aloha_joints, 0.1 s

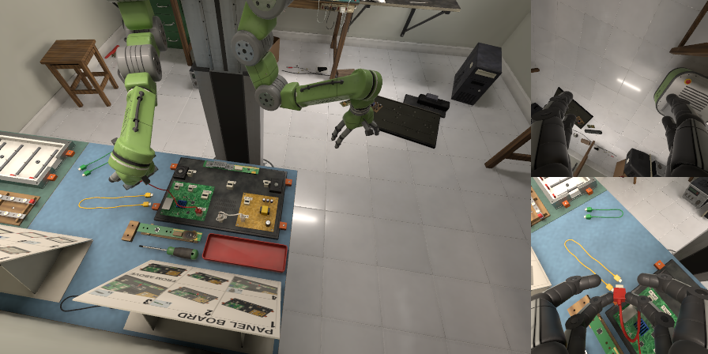R joints -18 -9 89 11 48 -160 -61, 432 -168 171, -31 -45 -84, -81 59 -2, 44, tips 18 -30 130, 18 30 131, -18 14 145, -18 -15 145. L joints 72 -22 35 108 45 -146 92, 126 524 141, -17 20 -96, 34 -90 -25, 126, tips 18 74 147, 18 -74 147, -18 -74 147, -18 74 147. Torso joints 764. Base. Camera 807 286 825, -55 -7 -83, -15 99 1
[1.260, -0.386, 0.604, 1.890, 0.781, -2.555, 1.604, 1.00, 0.018, 0.074, 0.147, 0.018, -0.074, 0.147, -0.018, -0.074, 0.147, -0.018, 0.074, 0.147, -0.320, -0.154, 1.559, 0.184, 0.844, -2.784, -1.057, 0.35, 0.018, -0.030, 0.130, 0.018, 0.030, 0.131, -0.018, 0.014, 0.145, -0.018, -0.015, 0.145, 0.764, 0.000, 0.000, 0.000]

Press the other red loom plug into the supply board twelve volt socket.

[1.261, -0.384, 0.595, 1.892, 0.774, -2.544, 1.596, 1.00, 0.018, 0.074, 0.147, 0.018, -0.074, 0.147, -0.018, -0.074, 0.147, -0.018, 0.074, 0.147, -0.380, -0.167, 1.635, 0.188, 1.061, -2.844, -0.791, 0.35, 0.018, -0.030, 0.130, 0.018, 0.030, 0.130, -0.018, -0.003, 0.137, -0.018, 0.003, 0.138, 0.766, 0.000, 0.000, 0.000]
